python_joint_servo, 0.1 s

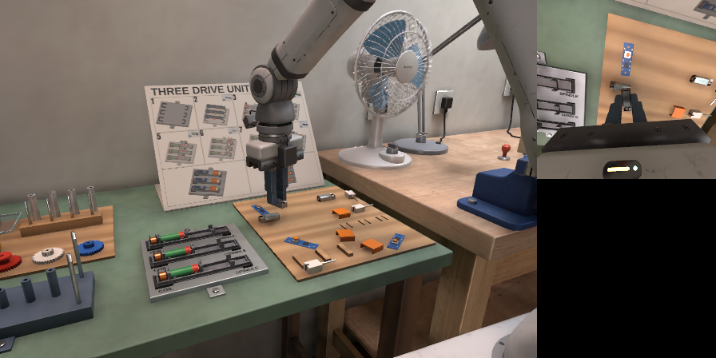R joints -22 24 107 -3 50 3, 525 178 901, 0 -4 -100, 35 -94 3, 16. Torso joints 417. Camera -95 420 1172, 89 -32 -33, -34 -94 0
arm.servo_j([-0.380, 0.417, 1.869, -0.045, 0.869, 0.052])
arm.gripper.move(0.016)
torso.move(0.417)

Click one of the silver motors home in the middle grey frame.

arm.servo_j([-0.499, 0.416, 1.868, -0.037, 0.877, -0.262])
arm.gripper.move(0.000)
